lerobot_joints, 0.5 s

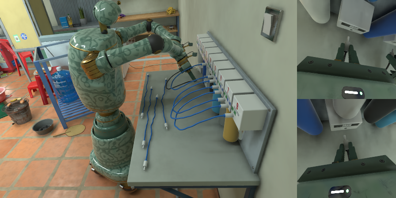R joints 117 -9 -125 72 -124 86 -126, 616 -1 100, 50 -30 -81, 0 -94 35, 14. L joints 113 46 -114 102 -125 56 -125, 617 206 99, 49 -18 -85, 0 -98 20, 14. Torso joints 237. Base. Camera 450 -1087 664, -11 84 -53, 99 6 -11
{"right_j1.pos": 117.3, "right_j2.pos": -8.9, "right_j3.pos": -125.0, "right_j4.pos": 72.5, "right_j5.pos": -123.6, "right_j6.pos": 86.4, "right_j7.pos": -126.4, "right_grip.pos": 13, "left_j1.pos": 112.6, "left_j2.pos": 46.2, "left_j3.pos": -114.3, "left_j4.pos": 102.5, "left_j5.pos": -124.8, "left_j6.pos": 55.7, "left_j7.pos": -125.4, "left_grip.pos": 13, "t1.pos": 237.1, "forward.pos": 0.0, "left.pos": 0.0, "turn_left.pos": 0.0}

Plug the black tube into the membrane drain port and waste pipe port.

{"right_j1.pos": 113.6, "right_j2.pos": -8.8, "right_j3.pos": -126.4, "right_j4.pos": 65.3, "right_j5.pos": -123.4, "right_j6.pos": 83.0, "right_j7.pos": -130.2, "right_grip.pos": 0, "left_j1.pos": 109.5, "left_j2.pos": 41.4, "left_j3.pos": -113.0, "left_j4.pos": 93.9, "left_j5.pos": -121.9, "left_j6.pos": 52.9, "left_j7.pos": -128.3, "left_grip.pos": 0, "t1.pos": 237.1, "forward.pos": -0.1, "left.pos": 0.0, "turn_left.pos": 0.0}
